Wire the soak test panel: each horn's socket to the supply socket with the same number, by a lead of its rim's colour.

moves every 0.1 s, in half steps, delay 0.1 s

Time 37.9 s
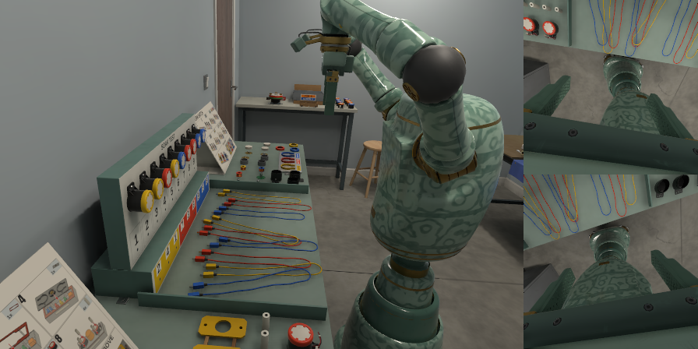C523 R553541530501600500513500599110e581511592 L542542456500600500513500599110e572515396

hold
R502494499 L502494499
R504482500e512474498 L503480501e513476502
R504470500e519460496 L504470500e525452504
R503470501e515462498 L504470500e528448505
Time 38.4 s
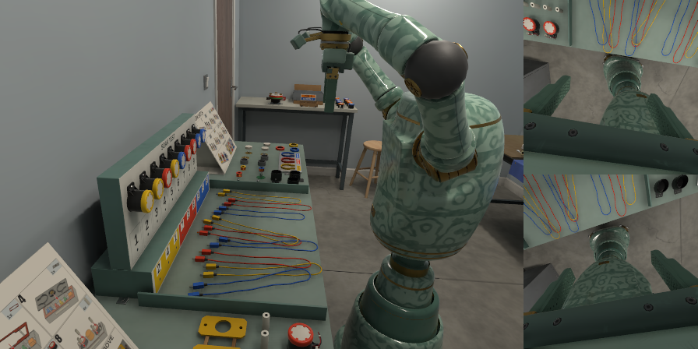C523 R553537530501600500513500599110e583506592 L542539456500600500513500599110e575510397

R500486500e506480499 L500486500e515472503
hold
hold
L500500500
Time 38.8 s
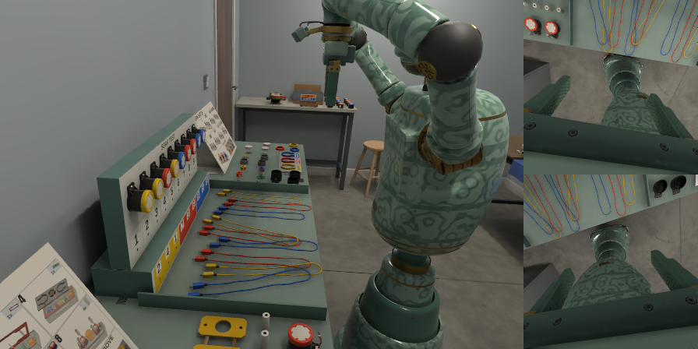C523 R553536530501600500513500599110e584504592 L542537456500600500513499599110e577506397

hold
hold
B501504501
B504513504
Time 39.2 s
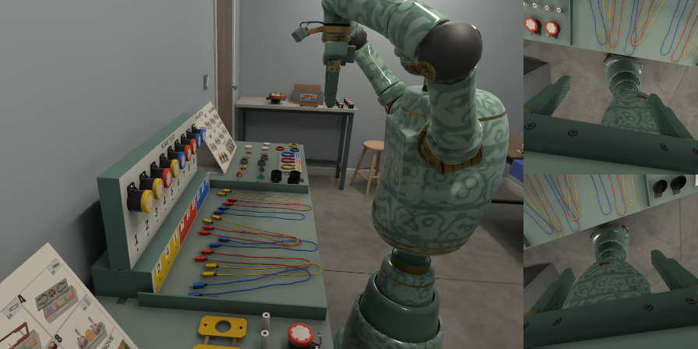C523 R553535529500600500513500599110e584504591 L542537456500600500513500599110e577506397

B508525507
B511536510
B513545512
B515553515
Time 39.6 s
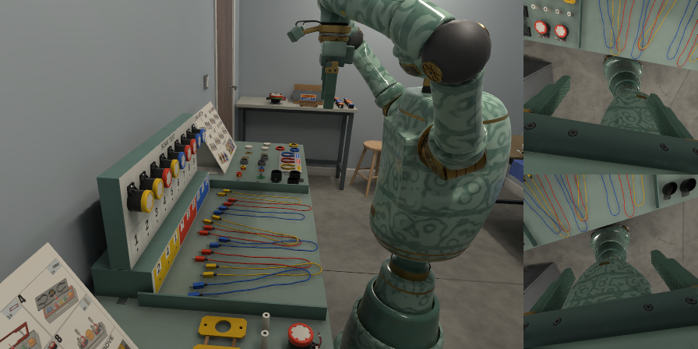C523 R547535514500600500510500599110e576504577 L538537440500600500510500599110e574506382

B517558516
B518563518
B518564518
B518564518
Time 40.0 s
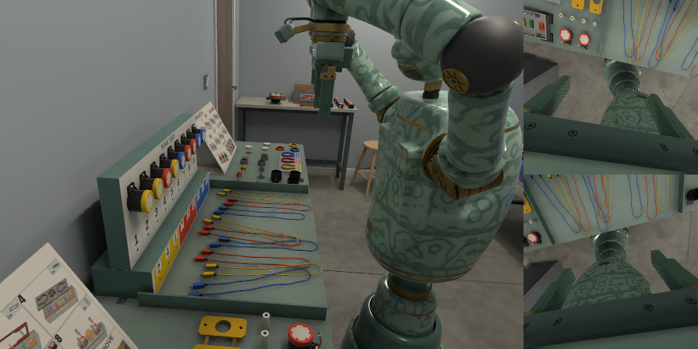C523 R535535485501600500505500600110e562504549 L530537411500600500505500600110e569506355

B518561517
B517557516
B515550514
B512541511
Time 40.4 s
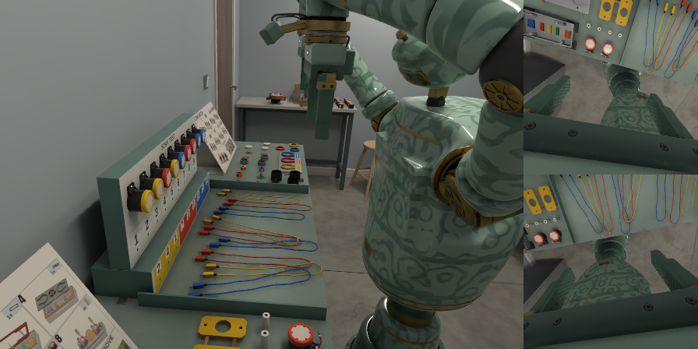C523 R526535457501600500501500600110e549504523 L524537383500600501501499600110e566506329

B509531509
B506521506
hold
hold
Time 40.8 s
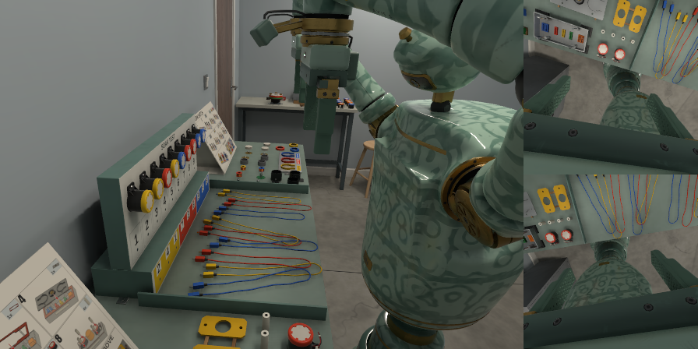C523 R523535446501600500499500600110e545503512 L523537371500600501499499600110e565506319

hold
hold
hold
hold
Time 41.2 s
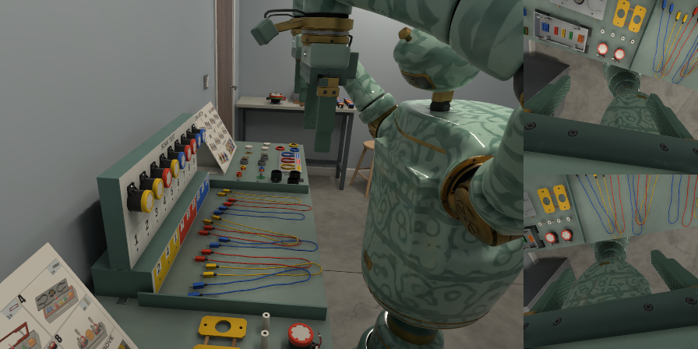C523 R523535447501600500499500600110e545504512 L523537372500600500499500600110e565506319

hold
hold
hold
hold
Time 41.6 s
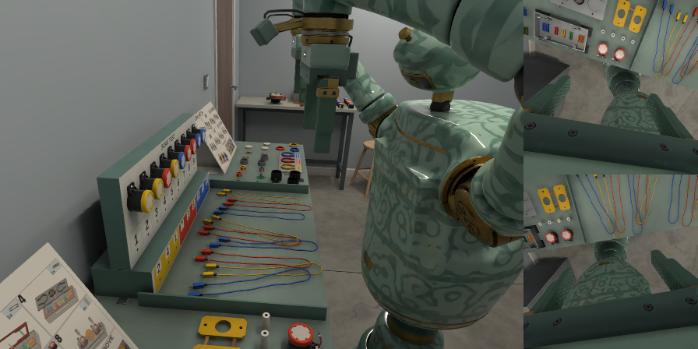C523 R523535447501600500499500600110e545504512 L523537373500600500499500600110e565506319

hold
hold
R499502498
R497508495497500499500
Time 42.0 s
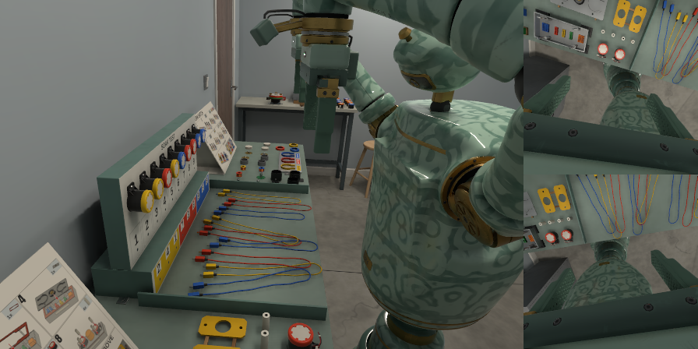C523 R523536446501600500499500600110e545504512 L523537373500600500499500600110e565506319

R494514490495500498500
R491520484491502496500e488512502
R490526478488502495500e485516502
R490530474487504494500e478522501
